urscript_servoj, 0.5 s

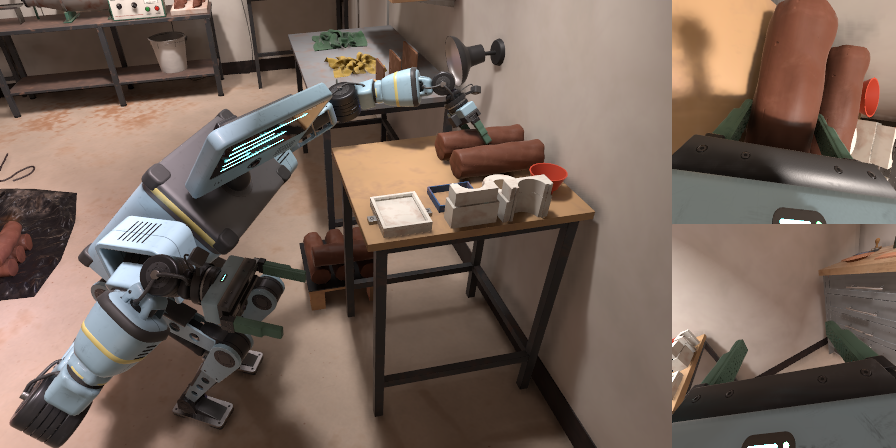R joints 50 80 40 138 59 -61 -132, 532 -384 948, 99 8 -8, 8 -100 -4, 110. L joints -15 125 64 49 -61 63 26, 755 548 805, 63 -15 -76, 42 -76 50, 82. Torso joints 87. Base. Camera 808 -878 1507, -29 75 -59, 94 32 -4
servoj([0.8694, 1.4041, 0.6914, 2.4132, 1.0312, -1.0700, -2.3115]) # right
rq_move(0) # right
servoj([-0.2561, 2.1827, 1.1192, 0.8637, -1.0648, 1.0925, 0.4601]) # left
rq_move(66) # left
set_torso([0.087])
set_base([0.000, 0.000, 0.0000])

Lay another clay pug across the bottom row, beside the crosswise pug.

servoj([0.8716, 1.3897, 0.7022, 2.4159, 1.0388, -1.0793, -2.3249]) # right
servoj([-0.2101, 2.1754, 1.1269, 0.8540, -1.0453, 1.1262, 0.4591]) # left
rq_move(102) # left
set_base([0.000, 0.000, 0.0003])
